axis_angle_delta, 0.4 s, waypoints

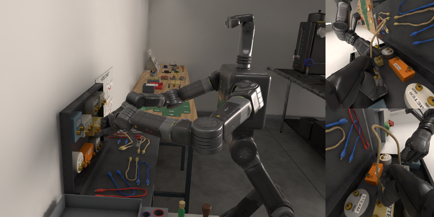R 614 89 986, 72 0 -69, 0 100 1, 0, tips 17 36 106, 19 54 108, 6 45 63, -10 43 55, -22 42 50. L 608 223 1041, 86 -9 -51, 17 98 11, 13, tips 18 -27 106, 17 -67 108, 6 -44 74, -10 -40 66, -21 -39 59. Base. Camera 326 1339 1513, 2 -96 -29, -100 -3 4

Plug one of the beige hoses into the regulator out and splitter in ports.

right position: 0.5 -0.2 0.2; rotation: -0.48 -0.78 -0.40 0.1; gripper: 0.0; thumb: 0.1 1.3 -0.6; index: 0.3 -1.2 -0.7; middle: 0.0 0.0 0.0; ring: 0.0 0.0 0.0; little: 0.0 0.0 0.0
left position: 0.0 0.0 0.0; gripper: 1.4; thumb: 0.0 0.0 0.0; index: 0.0 0.0 0.0; middle: 0.0 0.0 0.0; little: 0.0 0.0 0.0
base: 0.0 0.0 0.0
